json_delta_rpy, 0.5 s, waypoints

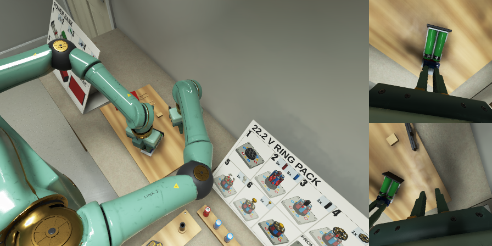R 556 -138 78, 0 -1 -100, 87 -50 1, 23. L 410 -73 54, 2 1 -100, 23 -97 -1, 13. Base. Camera 140 -449 878, 45 34 -83, 64 -76 3

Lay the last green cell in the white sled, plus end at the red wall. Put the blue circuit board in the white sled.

{"right": {"position": {"x": -0.1, "y": 0.1, "z": -0.1}, "rotation": {"roll": 0.0, "pitch": 0.0, "yaw": -0.1}}, "left": {"position": {"x": -1.4, "y": 2.2, "z": -4.0}, "rotation": {"roll": -0.1, "pitch": -0.5, "yaw": 0.4}, "grip": 0.03}, "base": {"forward": 0.0, "left": -0.2, "turn_left": 0.0}}
